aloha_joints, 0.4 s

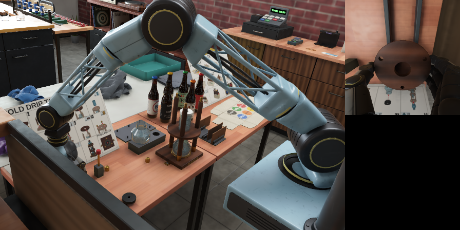R joints -40 54 -9 87 12 40 -64, 686 425 45, 0 1 -100, 0 100 1, 138, tips 0 -81 177, 30 75 178, 0 80 179, -30 74 178. Torso joints 505. Base. Camera -95 791 772, 58 -67 -46, -72 -69 10
[-0.695, 0.939, -0.153, 1.511, 0.202, 0.705, -1.123, 0.90, 0.000, -0.081, 0.177, 0.030, 0.075, 0.178, 0.000, 0.080, 0.179, -0.030, 0.074, 0.178, 0.505, 0.000, 0.000, 0.000]

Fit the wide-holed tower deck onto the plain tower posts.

[-0.702, 0.920, -0.163, 1.515, 0.207, 0.721, -1.127, 0.80, 0.000, -0.048, 0.181, 0.030, 0.053, 0.180, 0.000, 0.064, 0.182, -0.030, 0.053, 0.180, 0.505, 0.000, 0.000, 0.000]
